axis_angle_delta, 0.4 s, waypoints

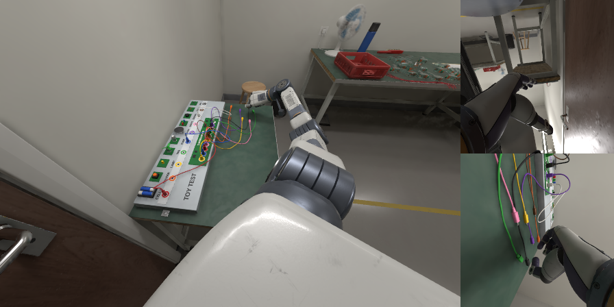R 449 -801 798, 50 -47 -73, 69 72 1, 10, tips 17 29 107, 17 65 108, 7 44 74, -10 40 66, -22 39 59. L 92 278 596, 68 -20 70, -24 85 47, 96, tips 15 12 123, 21 -106 124, 4 -106 125, -13 -107 122, -28 -104 102. Base. Head -55 48. Camera 95 -64 1289, 38 -54 -75, -82 -57 0

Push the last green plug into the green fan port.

right position: -0.9 -0.4 0.2; rotation: -0.90 -0.43 0.05 2.7; gripper: 1.0; thumb: 0.1 -0.1 -0.1; index: 0.0 0.0 0.0; middle: 0.0 0.0 0.0; ring: 0.0 0.0 0.0; little: 0.1 0.0 0.0
left position: 0.0 0.0 0.0
base: 0.0 0.0 0.0
head: 0.2 0.0
